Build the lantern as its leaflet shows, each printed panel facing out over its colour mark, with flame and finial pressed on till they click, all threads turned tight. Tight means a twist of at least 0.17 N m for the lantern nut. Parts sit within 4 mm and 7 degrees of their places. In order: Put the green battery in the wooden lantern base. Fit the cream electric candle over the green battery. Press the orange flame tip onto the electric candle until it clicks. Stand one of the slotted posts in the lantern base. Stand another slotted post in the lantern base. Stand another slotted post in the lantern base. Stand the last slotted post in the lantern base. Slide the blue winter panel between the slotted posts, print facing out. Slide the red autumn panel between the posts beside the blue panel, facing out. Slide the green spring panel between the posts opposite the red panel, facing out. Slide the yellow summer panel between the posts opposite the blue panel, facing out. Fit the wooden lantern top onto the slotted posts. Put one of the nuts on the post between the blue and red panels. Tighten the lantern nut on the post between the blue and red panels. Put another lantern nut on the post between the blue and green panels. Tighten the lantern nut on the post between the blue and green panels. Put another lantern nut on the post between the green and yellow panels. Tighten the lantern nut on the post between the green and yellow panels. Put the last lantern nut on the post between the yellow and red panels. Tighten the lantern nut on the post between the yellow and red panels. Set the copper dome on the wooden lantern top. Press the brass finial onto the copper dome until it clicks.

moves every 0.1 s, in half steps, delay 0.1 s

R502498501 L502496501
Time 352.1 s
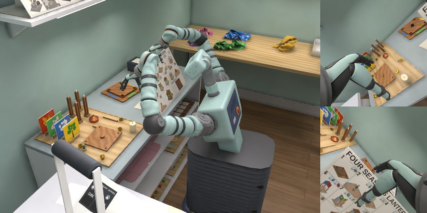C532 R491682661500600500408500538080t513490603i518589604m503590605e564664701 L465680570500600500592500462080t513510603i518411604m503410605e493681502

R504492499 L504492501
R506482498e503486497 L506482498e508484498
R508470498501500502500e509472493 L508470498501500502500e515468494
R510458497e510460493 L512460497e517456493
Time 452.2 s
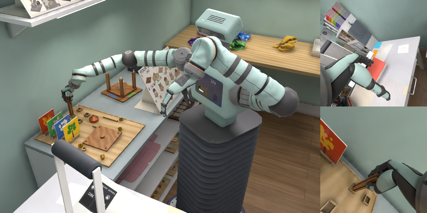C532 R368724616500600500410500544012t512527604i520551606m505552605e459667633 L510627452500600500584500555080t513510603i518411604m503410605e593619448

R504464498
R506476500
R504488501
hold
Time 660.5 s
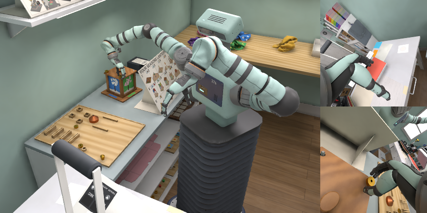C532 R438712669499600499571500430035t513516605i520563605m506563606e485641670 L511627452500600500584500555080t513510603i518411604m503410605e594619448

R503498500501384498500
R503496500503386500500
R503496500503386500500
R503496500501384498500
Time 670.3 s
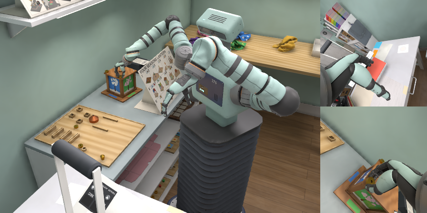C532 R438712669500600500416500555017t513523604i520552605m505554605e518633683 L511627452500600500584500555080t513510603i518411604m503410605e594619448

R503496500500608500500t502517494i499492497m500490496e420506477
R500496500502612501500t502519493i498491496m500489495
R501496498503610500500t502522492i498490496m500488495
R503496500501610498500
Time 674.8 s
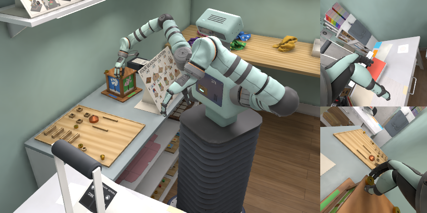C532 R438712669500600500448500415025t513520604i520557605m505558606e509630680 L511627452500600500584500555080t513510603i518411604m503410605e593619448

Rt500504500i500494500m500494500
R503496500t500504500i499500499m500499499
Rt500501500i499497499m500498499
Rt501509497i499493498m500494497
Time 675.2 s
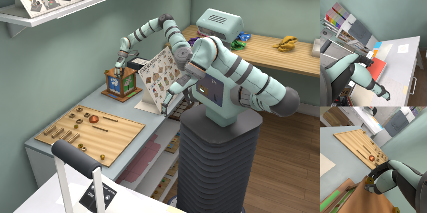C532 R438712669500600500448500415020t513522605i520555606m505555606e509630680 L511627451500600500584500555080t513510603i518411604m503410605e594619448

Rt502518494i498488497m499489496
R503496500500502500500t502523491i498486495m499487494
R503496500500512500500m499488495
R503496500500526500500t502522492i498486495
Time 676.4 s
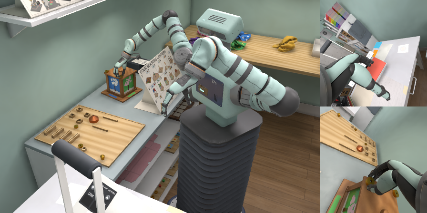C532 R438712669500600500416500445015t508525604i520552605m505553605e514624679 L511627452500600500584500555080t513510603i518411604m503410605e594619448

Rt501499500i500502500
Rt501498500i500502500m500502500
Rt501498500i500502500m500502500
Rt501494500i500506500m500505500
Rt503493500i499510499m500508499
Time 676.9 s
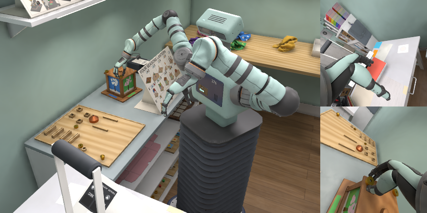C532 R438712669500600500416500446020t508522604i521555606m505556606e514624679 L511627452500600500584500555080t513510603i518411604m503410605e594619448

Ri499507500
Rt503497501
Rm501501500
hold
Rt501500500
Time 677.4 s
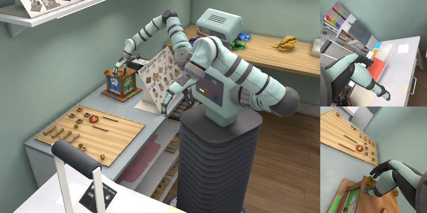C532 R438712669500600500416500446035t512515605i520564606m505563605e514624679 L511627452500600500584500555080t513510603i518411604m503410605e593619448

hold
hold
R498476490500490500500
R491460477500476500500e500500500
R484470460500456500500
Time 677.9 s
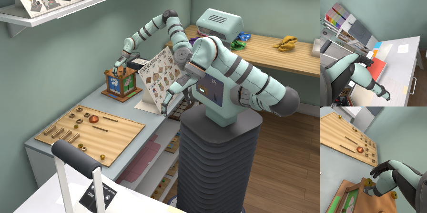C532 R437709668500600500419500441035t512515604i520564606m506563605e514624678 L511627452500600500584500555080t513510603i518411604m503410605e594619448

R480488446500440500500
R480496444499434502500
R481498445499434502500
R481498448500434500500
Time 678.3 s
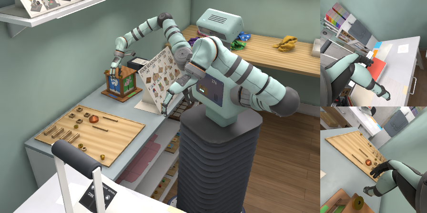C532 R433707656500600500453500412035t512515604i520564606m506563605e507628678 L511627452500600500584500555080t513510603i518411604m503410605e594619448

R484498450500434500500
R487498450500432500500
R487498450500432500500
R488500453500434500500
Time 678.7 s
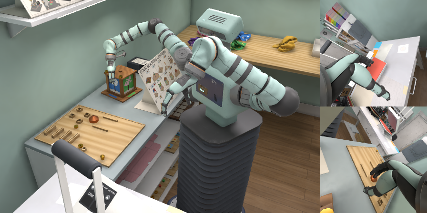C532 R429707645500600500503500400035t512515604i520564606m506563605e494634674 L511627452500600500584500555080t513510603i518411604m503410605e594619448

R489502454500434500500
R489502454500434500500
R491500455500434500500e442524451
R492500457500432500500
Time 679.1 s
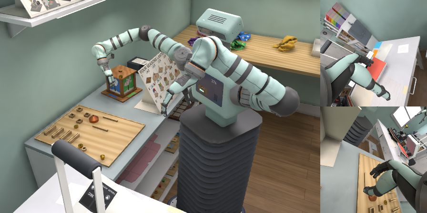C532 R426708635500600499551500414035t512515604i520564606m506563605e481642667 L511627452500600500584500555080t513510603i518411604m503410605e594619448

R492502457502432501500
R494504458502434501500
R495504459500434500500
R495504459500432500500
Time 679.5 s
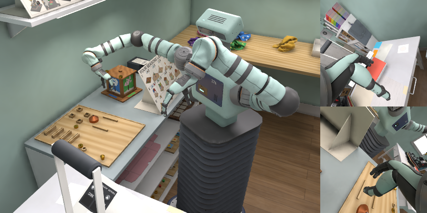C532 R423709626500600499587500451035t512515604i520564606m506563605e470646655 L511627452500600500584500555080t513510603i518411604m503410605e594619448

R494506461502432501500
R494506461502434501500
R494506461500434500500
R495506462500432500500
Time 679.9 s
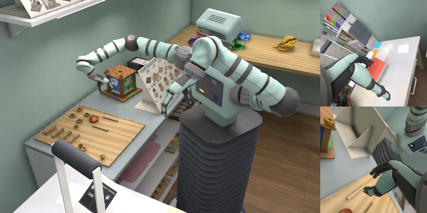C532 R421711617500600499600500500035t512515604i520564606m506563605e462647642 L511627452500600500584500555080t513510603i518411604m503410605e594619448

R495508462502432501500
R495510462502434501500
R494510461500434500500
R494510461500432500500
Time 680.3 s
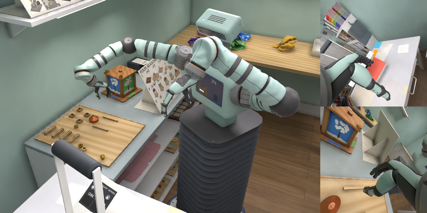C532 R419714609500600500587500549035t512515604i520564606m506563605e459646631 L511627451500600500584500555080t513510603i518411604m503410605e594619448

R494510461500432500500
R494512461499434502500
R492512459499434502500
R491514461502434501500
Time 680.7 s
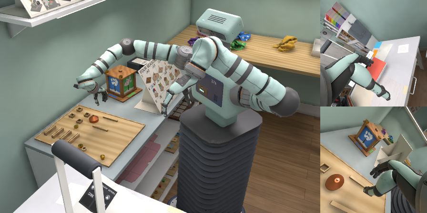C532 R417717600501600500551500586035t512515604i520564606m506563605e457645623 L511627451500600500584500555080t513510603i518411604m503410605e594619448

R491514458500434500500
R489514457499434502500
R488516458499434502500
R486518457499434502500
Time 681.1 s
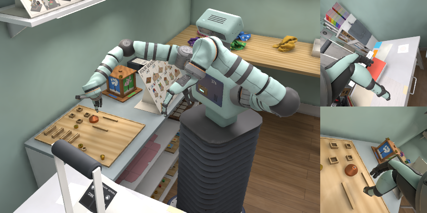C532 R415720592501600500508500600035t512515604i520564606m506563605e457644618 L511627451500600500584500555080t513510603i518411604m503410605e594619448

R486518454499434502500
R485518453499432502500
R483520452500432500500
R482520450500434500500
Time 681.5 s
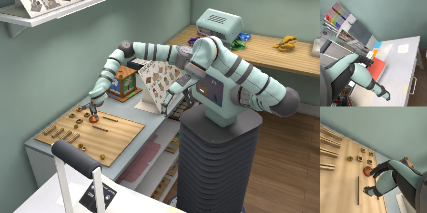C532 R411726580500600501452500588035t512515604i520564606m506563605e457645614 L511627451500600500584500555080t513510603i518411604m503410605e594619448

R479522448497434500500
R476524445497432500500
R474524444497434500500
R474524444497434500500
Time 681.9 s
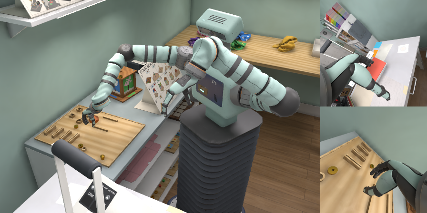C532 R406731568501600501415500552035t512515604i520564606m506563605e456648612 L511627451500600500584500555080t513510603i518411604m503410605e594619448

R469524440496434502500
R468528439496434502500
R468528439499438502500
R475528455499456502500
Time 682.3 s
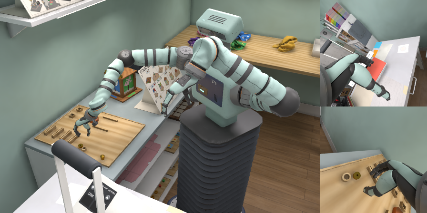C532 R399738554501600501400501505035t512515604i520564606m506563605e456655609 L511627451500600500584500555080t513510603i518411604m503410605e594619448

R485528474496474502500
R492516491496488502500
R497504500
hold
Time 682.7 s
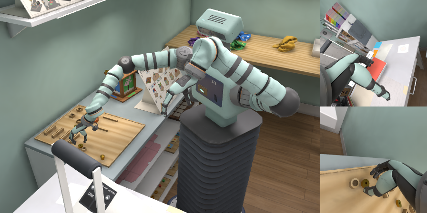C532 R396743548500600500401500487035t512515604i520564606m506563605e456662605 L511627451500600500584500555080t513510603i518411604m503410605e594619448

hold
hold
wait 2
R500496503
hold
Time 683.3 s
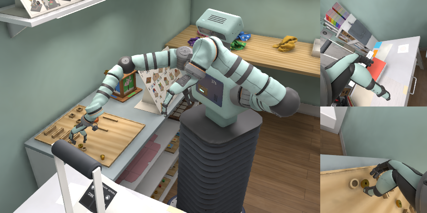C532 R395743548500600500401500487035t512515604i520564606m506563605e456662605 L511627451500600500584500555080t513510603i518411604m503410605e594619448

hold
R503498503
hold
R504502501
R506512500
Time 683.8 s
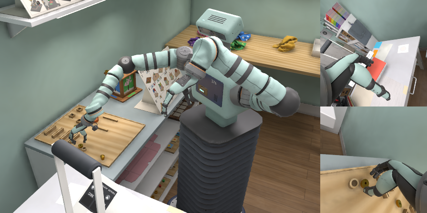C532 R395743548500600500401500487035t512515604i520564606m506563605e456662605 L511627451500600500584500555080t513510603i518411604m503410605e594619448

R507518501
R504520501
R502516501
R502510501
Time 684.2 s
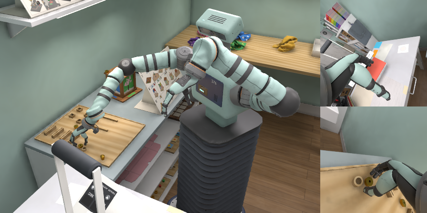C532 R396748548500600500401500487035t512515604i520564606m506563605e457665604 L511627451500600500584500555080t513510603i518411604m503410605e594619448

R503504503t500506500i500493499m500495500
Rt500511500i500488499m500489500
Rt500512500i500487500m500489500
Rt500506500i500494500m500494500
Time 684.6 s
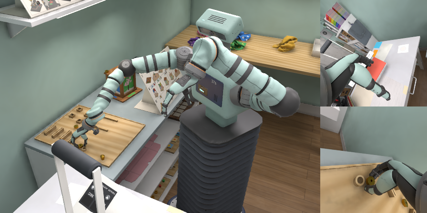C532 R396749548500600500401500487021t512522605i520556605m506556605e457666604 L511627451500600500584500555080t513510603i518411604m503410605e594619448

R502498501t501504498i500500499m499500499
Rt501509497i499499498m499498498
Rt502513495i499497498m499496497
Rt501511497i499495499m500495498
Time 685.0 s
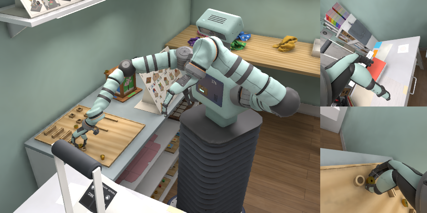C532 R396749548500600500401500487018t513524604i520555605m505556605e457666604 L511627451500600500584500555080t513510603i518411604m503410605e594619448

R503494503t501511497i499493499m500494498
R503490503
R502484501m500493498
R502478501t500511497m500494498
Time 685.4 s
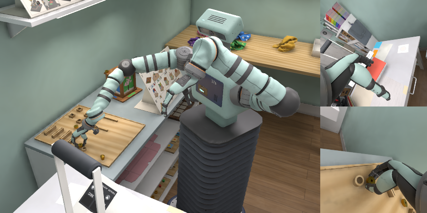C532 R396748548500600500401500487017t513525604i520554605m505555605e457666604 L511627451500600500584500555080t513510603i518411604m503410605e594619448

R503480503
hold
R502494501
hold
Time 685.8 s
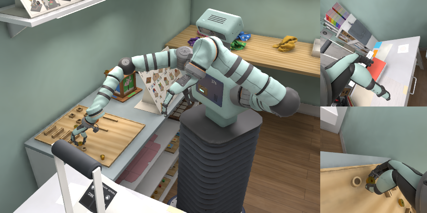C532 R396746548500600500401500487017t512525604i520554605m505555605e456664605 L511627451500600500584500555080t513510603i518411604m503410605e594619448

hold
R515488531
R528478563500504500500
R538470585500508500500
R544466600501510498500
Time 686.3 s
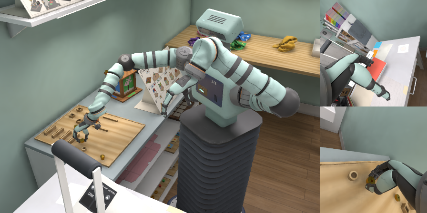C532 R399744555500600500401500488017t512525604i520554605m505555605e456660612 L511627451500600500584500555080t513510603i518411604m503410605e594619448

R548464604501514498500
R548464604501518498500
R548462601501520498500
R551462601501522498500
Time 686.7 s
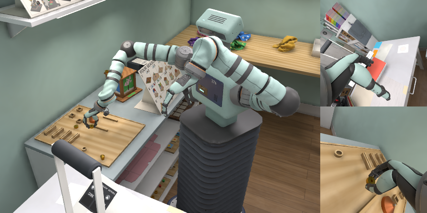C532 R407737574499600500400499496017t512525604i520554605m505555605e459649632 L511627452500600500584500555080t513510603i518411604m503410605e594619448

R553460602500526497500
R553458602500530497500
R554460601501534498500
R555460599501538498500
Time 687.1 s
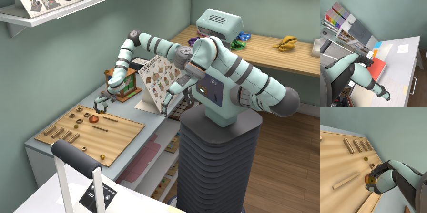C532 R419728598499600499401500517017t512525604i520554605m505555605e468642651 L511627451500600500584500555080t513510603i518411604m503410605e594619448

R554460598501540498500
R552460599501544498500
R551460601501548498500
R551462601501548498500
